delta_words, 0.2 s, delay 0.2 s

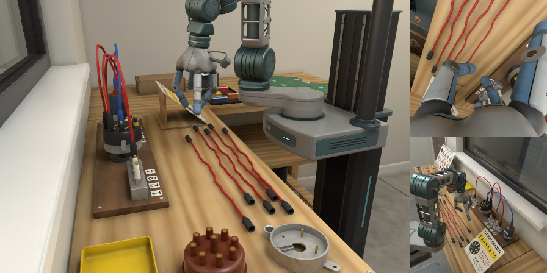R -40 271 982, -13 99 2, -99 -13 -11, 21, tips 0 -20 158, 124 0 138, 0 20 158, -124 0 138. Base. Camera 1283, -1 36 93, 100 2 0

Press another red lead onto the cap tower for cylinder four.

R right 9 down 32 away 10 tipaway 4 ccw 25 tipright 4 open 1t500500500i500500500m500500500r500500500 B500500500
